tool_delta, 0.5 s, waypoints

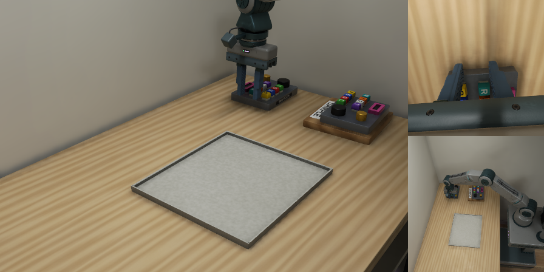R 117 454 1129, 0 100 -1, -80 0 60, 34. Base. Camera 1318, 1 45 89, 100 -2 0

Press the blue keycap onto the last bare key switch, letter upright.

R495498461500500536573 B500500500
